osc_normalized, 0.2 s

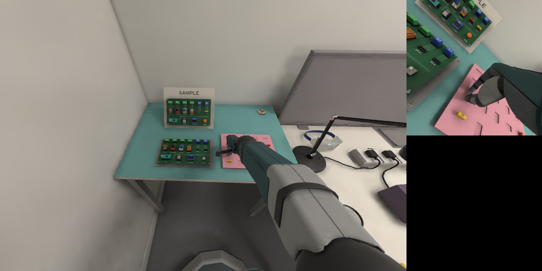R 117 627 27, -2 3 -100, 15 99 3, 1, tips 15 34 125, 16 57 126, 6 44 73. Base. Head 83 49. Camera -51 250 605, 7 65 -76, 99 -11 0

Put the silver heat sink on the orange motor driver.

[-0.003, 0.002, 0.014, 0.000, 0.000, 0.000, 1.00, 0.000, 0.019, -0.002, 0.000, -0.018, -0.003, 0.006, 0.001, -0.007, 0.000, 0.000, 0.000, 0.000, 0.000]
